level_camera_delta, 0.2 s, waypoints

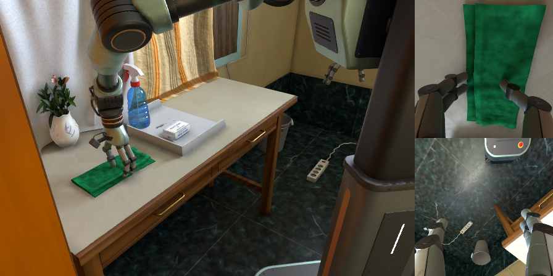R 553 426 1227, 0 100 0, -99 0 -13, 126, tips 0 -75 146, 12 74 147, -12 74 147. L -269 563 807, 1 100 -2, -78 2 62, 56, tips 0 37 145, 12 -36 147, -12 -36 147. Camera 588, 0 50 87, 100 0 0

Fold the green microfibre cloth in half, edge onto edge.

R500500500500500500500 L501507500503500502501t500500500i500500500m500500500
